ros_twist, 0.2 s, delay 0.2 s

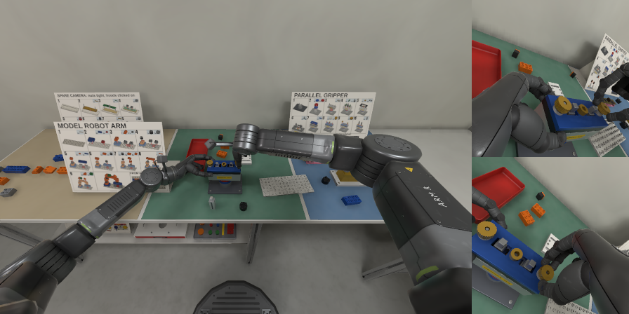R 526 -9 990, -1 -1 -100, 100 6 -1, 21, tips 15 26 124, 24 61 126, 6 62 125, -10 41 62, -21 39 56. L 527 105 953, -1 -94 -34, -100 1 0, 53, tips 15 -13 124, 24 -81 125, 6 -81 125, -10 -43 56, -22 -42 51. Base. Head 0 45. Camera 75 1 1471, 71 0 -71, 0 -100 0

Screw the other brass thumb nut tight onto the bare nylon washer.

right_twist: {linear: {x: 0.000, y: -0.001, z: -0.002}, angular: {x: -0.01, y: 0.01, z: -1.08}}
right_gripper: {position: 0.004}
right_thumb: {thumb_x: 0.005, thumb_y: 0.040, thumb_z: -0.007}
right_index: {index_x: -0.001, index_y: -0.044, index_z: -0.006}
right_middle: {middle_x: -0.001, middle_y: -0.006, middle_z: -0.006}
right_ring: {ring_x: 0.000, ring_y: 0.000, ring_z: -0.008}
right_little: {little_x: -0.001, little_y: 0.000, little_z: -0.008}
left_twist: {linear: {x: 0.001, y: -0.002, z: 0.000}, angular: {x: 0.00, y: 0.00, z: 0.00}}
left_gripper: {position: 0.038}
left_thumb: {thumb_x: 0.000, thumb_y: 0.000, thumb_z: 0.000}
left_index: {index_x: 0.000, index_y: 0.000, index_z: 0.000}
left_middle: {middle_x: 0.000, middle_y: 0.000, middle_z: 0.000}
left_ring: {ring_x: 0.000, ring_y: 0.000, ring_z: 0.000}
left_little: {little_x: 0.000, little_y: 0.000, little_z: 0.000}
cmd_vel: {linear: {x: 0.000, y: 0.000}, angular: {z: 0.00}}
head: {pan: 0.00, tilt: 0.00}
